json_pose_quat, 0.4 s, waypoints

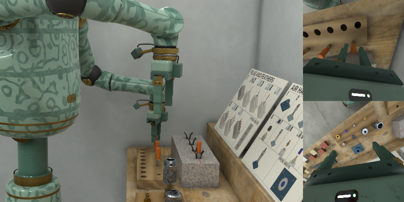R 471 -130 344, 0 0 -100, 0 100 0, 110. L 308 442 93, 0 0 -100, 9 100 0, 33. Base. Camera 722 -1196 548, -25 95 -17, 96 26 3
{"right": {"position": [0.471, -0.130, 0.344], "rotation": [0.001, 0.000, -1.000, 0.000], "gripper": 0.110}, "left": {"position": [0.308, 0.442, 0.093], "rotation": [0.001, -0.043, -0.999, -0.001], "gripper": 0.033}, "base": [0.000, 0.000, 0.000]}

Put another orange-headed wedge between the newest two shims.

{"right": {"position": [0.471, -0.131, 0.344]}, "left": {"position": [0.308, 0.441, 0.098], "gripper": 0.000}}
